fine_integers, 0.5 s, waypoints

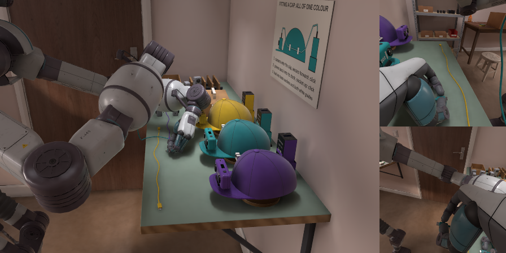R 533 -3 208, -49 0 -87, -1 100 1, 0, tips 24 44 133, 27 70 136, 9 56 79. L 694 45 5, -56 -7 -83, -11 99 -1, 0, tips 24 -43 133, 27 -70 135, 9 -53 89. Base. Camera 669 -1065 573, 9 92 -39, 100 -9 0
53290,-284,20836,129,-26331,-84,0,2423,4377,13317,2708,7005,13575,886,5563,7873,69399,4541,494,1434,-25397,523,0,2421,-4330,13304,2727,-6975,13544,901,-5339,8897,0,0,0

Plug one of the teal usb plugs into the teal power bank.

53290,-286,20838,129,-26332,-84,27,2484,4918,13031,2788,6509,13290,882,5566,7887,69395,4541,442,1433,-25396,524,30,2520,-4988,13077,2826,-6326,13245,904,-5367,8115,-3,-2,-1
